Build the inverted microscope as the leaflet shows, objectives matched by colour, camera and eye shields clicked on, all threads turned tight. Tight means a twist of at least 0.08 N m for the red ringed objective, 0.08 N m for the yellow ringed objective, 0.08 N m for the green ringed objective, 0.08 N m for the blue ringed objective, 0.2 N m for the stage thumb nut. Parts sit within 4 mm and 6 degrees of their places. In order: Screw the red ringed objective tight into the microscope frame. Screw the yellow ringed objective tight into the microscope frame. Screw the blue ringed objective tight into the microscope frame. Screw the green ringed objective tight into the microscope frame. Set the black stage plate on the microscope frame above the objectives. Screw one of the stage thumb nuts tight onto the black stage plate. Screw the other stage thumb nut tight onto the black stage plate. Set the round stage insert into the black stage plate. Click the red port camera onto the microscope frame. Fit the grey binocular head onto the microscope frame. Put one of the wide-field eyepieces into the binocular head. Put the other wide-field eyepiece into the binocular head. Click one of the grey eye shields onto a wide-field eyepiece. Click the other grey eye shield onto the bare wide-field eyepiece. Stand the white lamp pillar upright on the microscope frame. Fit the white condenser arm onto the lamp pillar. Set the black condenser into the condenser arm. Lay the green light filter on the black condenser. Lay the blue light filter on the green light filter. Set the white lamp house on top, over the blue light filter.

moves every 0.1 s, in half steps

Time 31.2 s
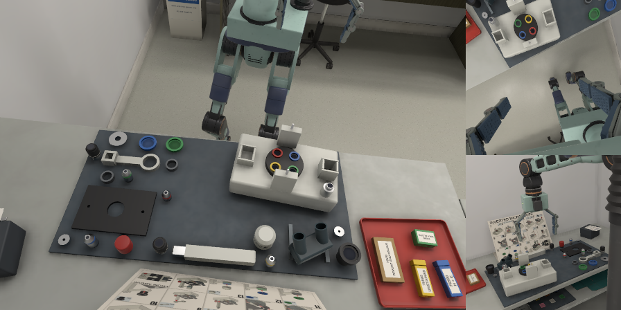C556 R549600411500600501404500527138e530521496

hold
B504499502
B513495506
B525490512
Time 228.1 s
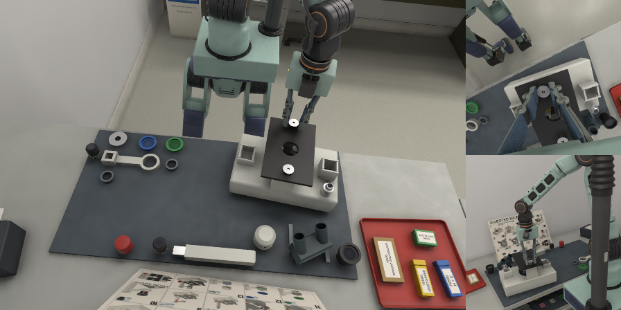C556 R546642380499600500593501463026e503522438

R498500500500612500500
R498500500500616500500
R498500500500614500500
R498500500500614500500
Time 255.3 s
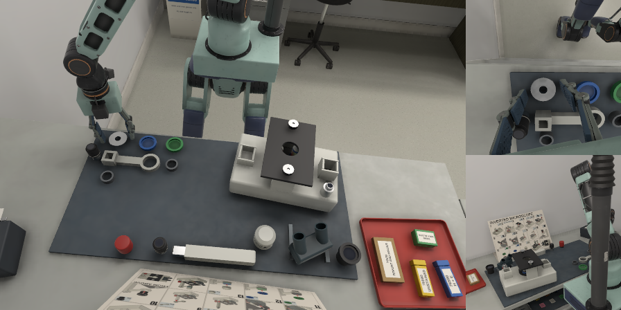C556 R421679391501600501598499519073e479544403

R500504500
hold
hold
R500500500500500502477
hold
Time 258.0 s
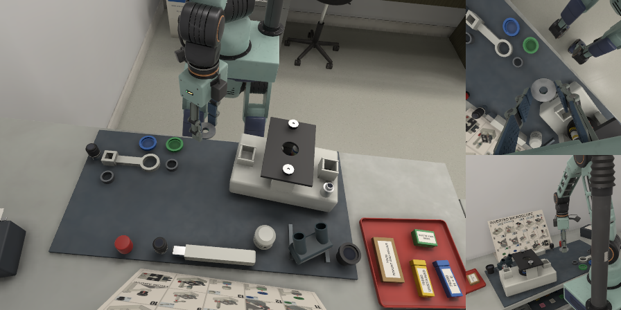C556 R491644374499600500553500585052e507521442

R608468476500464498500
R608470476502464498500
R606474476500466498500
R606476474500468498500
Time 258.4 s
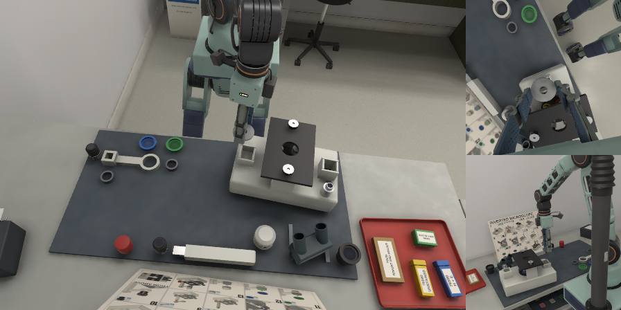C556 R512638369499600501531500595052e511521443

R606480476500472498500
R606486476500476498500
R589498479500482498500
R569510485500486500500
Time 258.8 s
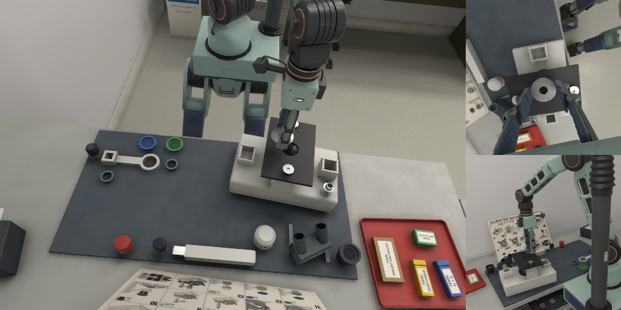C556 R535634364499600501511500599052e519523438

R537522491
R512528495500498498500
R500520498
hold
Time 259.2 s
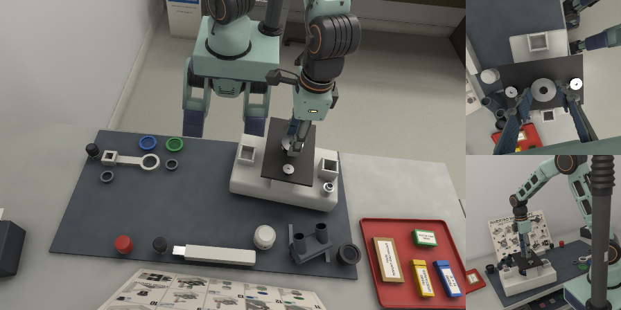C556 R542640362499600501507499600052e523525434

hold
hold
R498506500499498508500
R500510500499498516500
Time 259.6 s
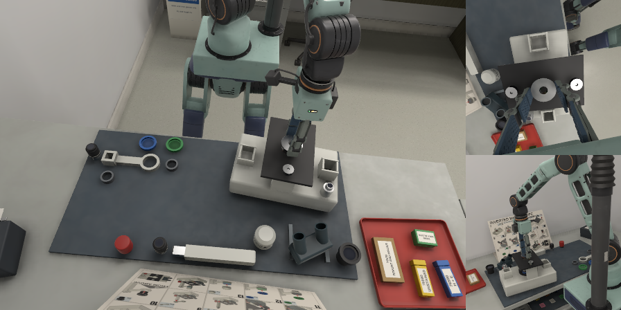C556 R542640362497600501506500600052e523525434

R504510500501500516500
R502508500501500512500
R500508500
R500508500
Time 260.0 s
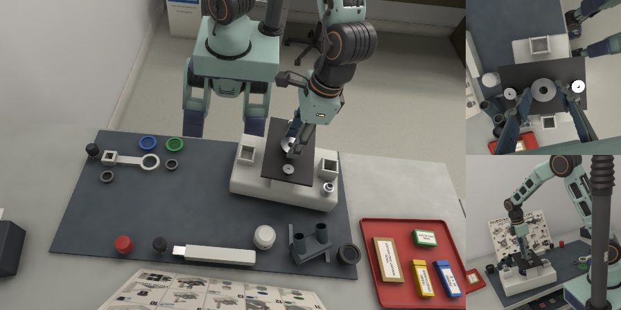C556 R543642362488599501506500600052e527527433

R502506500
R504504500
R502504500499500492500
R498504500499500484500
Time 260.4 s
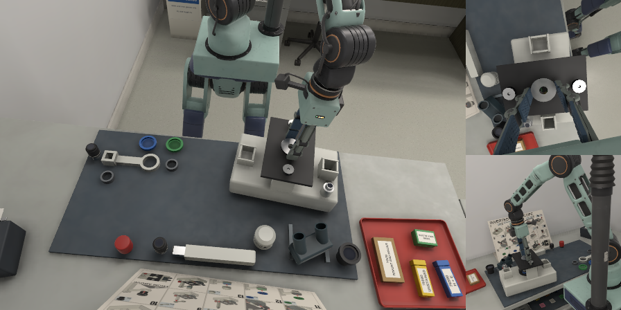C556 R543643362490600501506500600052e527527433

R496504500499500482500
R496504500499500488500
R498502500500500494500
hold
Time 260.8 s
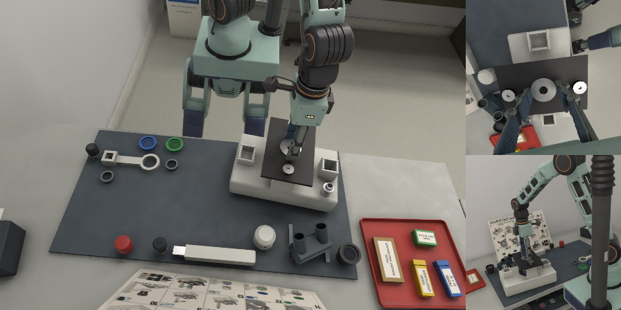C556 R542644362500600500506500600052e523526433

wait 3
R502502500
hold
hold
R502502500500500500514
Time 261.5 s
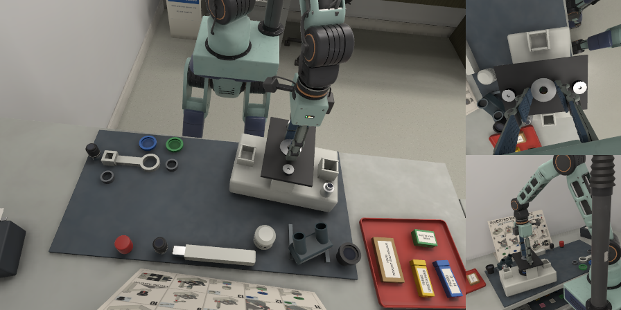C556 R542644362500600500506500600052e523526433

hold
hold
hold
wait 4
R498500500
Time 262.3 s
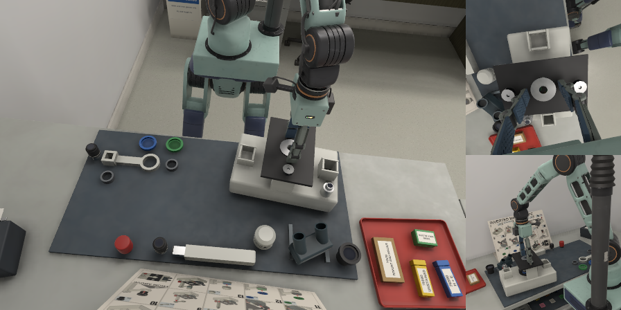C556 R542644362500600500506500600066e524526433

hold
hold
hold
R492480497500502500500
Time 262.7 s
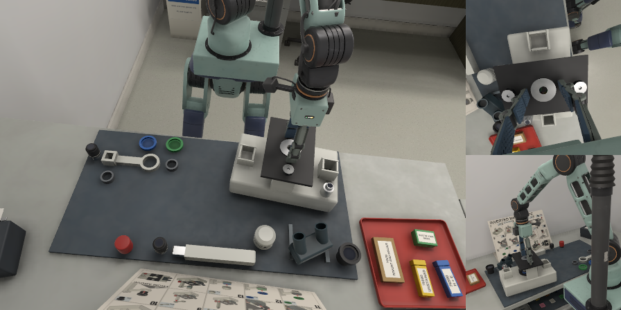C556 R542644362500600500506500600066e523526433

R479464490500506500500
R448468472500512498500
R418482456500518500500
R401494445502524500500e500512468
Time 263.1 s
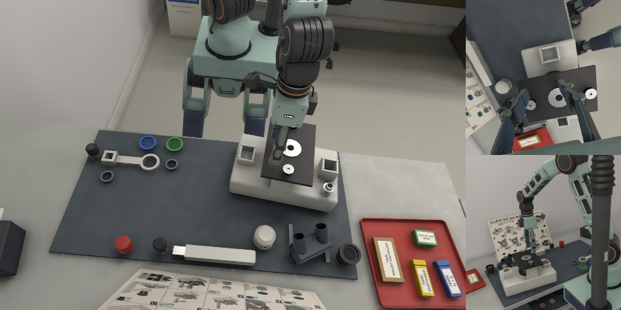C556 R529638355501600500517500599066e520525432

R397502446502526500500
R397510444500530502500
R393512442498534502494
R395514444498536500500
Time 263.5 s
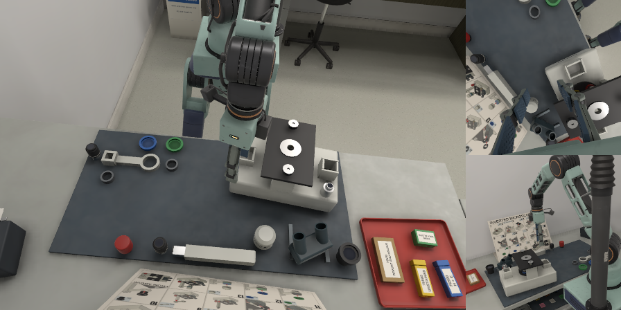C556 R506640342500600501540499592060e520530421

R395516444500536500500
R393518444500538502500
R397520444498538502494
R397520444498538502500
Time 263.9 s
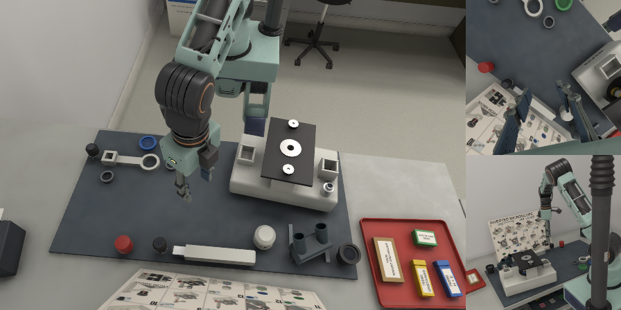C556 R483644330500600501564499577054e515538406

R397522444498536500500
R395524444498534500500
R397526446498532502500
R397532446498530502500
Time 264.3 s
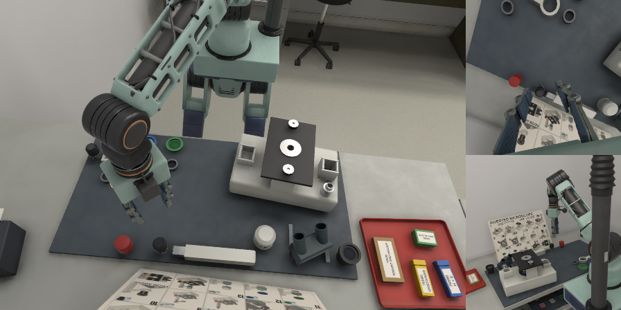C556 R460649318500600501582499558054e505552391

R404536447498526500500
R416540454498522500500
R435544465498516502500
R462544479498508502500
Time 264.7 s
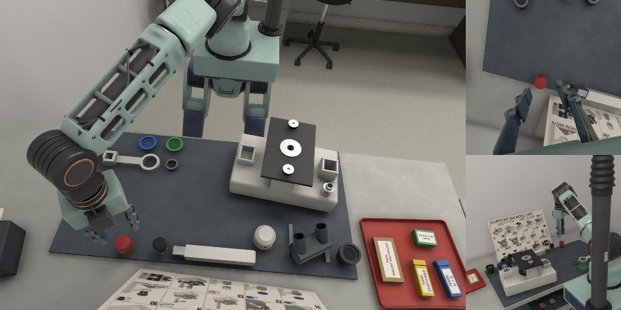C556 R444657310500600501589499545054e491568381

R487538491498504500500
R500520498
hold
hold
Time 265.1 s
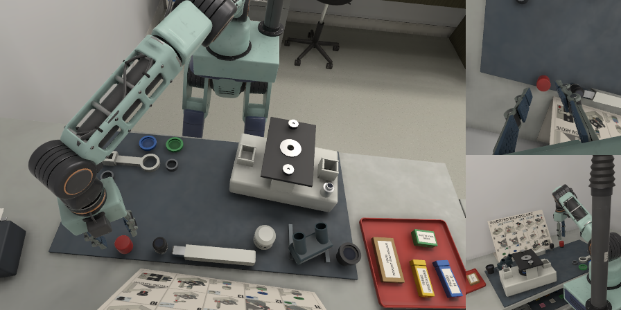C556 R442662309500600501590499544054e490572379

hold
hold
R502516500
R502534498
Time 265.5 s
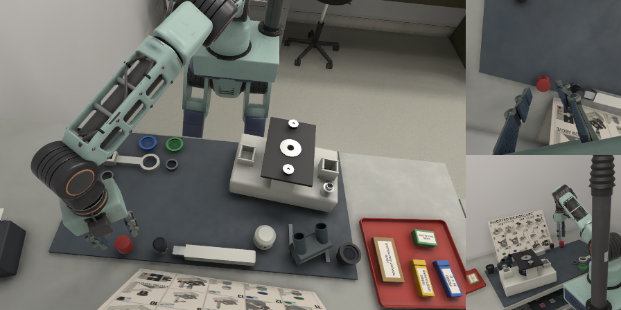C556 R443665309500600501590500544054e490572379

R502546498
R500544498
R500538500
R500528500
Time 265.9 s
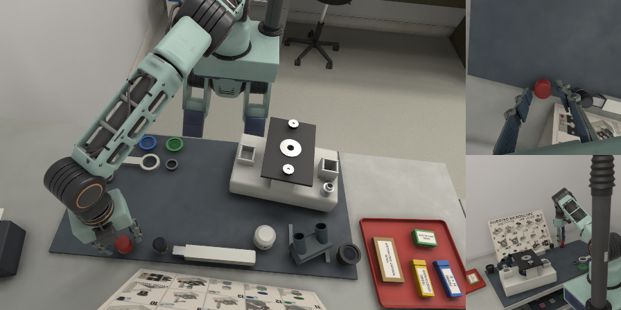C556 R443674308500600501590499544054e489576377

R500514500
hold
hold
R498500500500500500467
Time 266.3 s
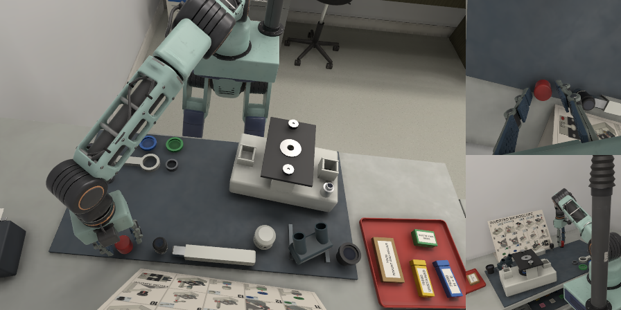C556 R443675308500600501590500544054e489577377

hold
hold
hold
hold
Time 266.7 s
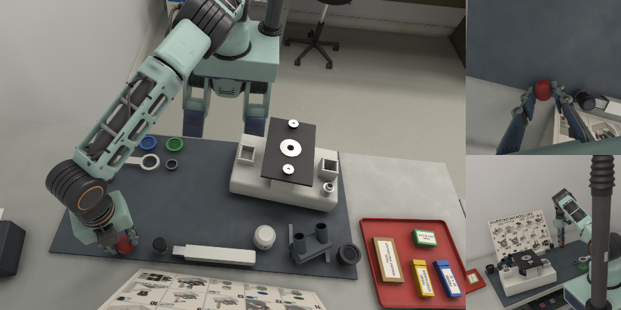C556 R442675308500600501590500544034e489577377

hold
hold
hold
R502474500500498500500
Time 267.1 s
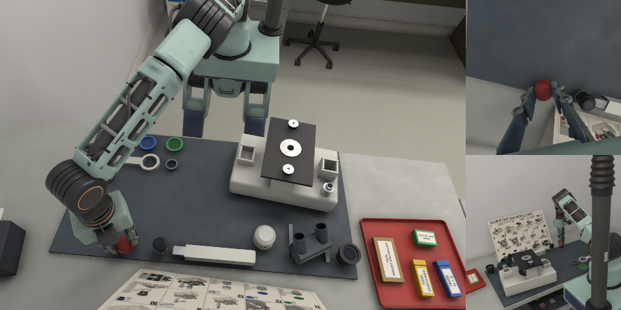C556 R442675308500600501590499544034e489577377

R510446501500496500500
R535424505500492500500
R561416509500488500500
R581416514500484502500
